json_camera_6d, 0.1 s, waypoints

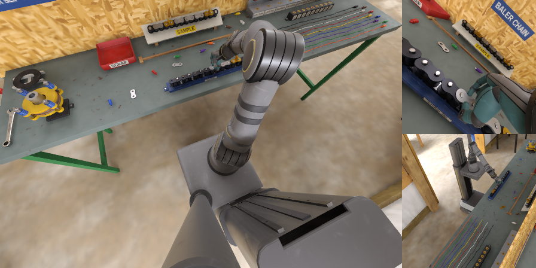R 70 -352 710, -8 41 91, -37 -86 35, 8, tips 14 24 91, 15 52 92, 5 38 53. Base. Camera 577, 0 -36 -93
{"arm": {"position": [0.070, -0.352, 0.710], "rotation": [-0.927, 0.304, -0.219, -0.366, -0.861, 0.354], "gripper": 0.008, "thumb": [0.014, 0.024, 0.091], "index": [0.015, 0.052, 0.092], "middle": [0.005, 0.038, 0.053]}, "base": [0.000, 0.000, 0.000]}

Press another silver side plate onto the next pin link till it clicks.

{"arm": {"position": [0.069, -0.358, 0.694], "rotation": [-0.928, 0.300, -0.219, -0.362, -0.862, 0.356], "gripper": 0.012, "thumb": [0.014, 0.022, 0.091], "index": [0.015, 0.055, 0.092], "middle": [0.005, 0.038, 0.053]}, "base": [0.000, 0.000, 0.000]}
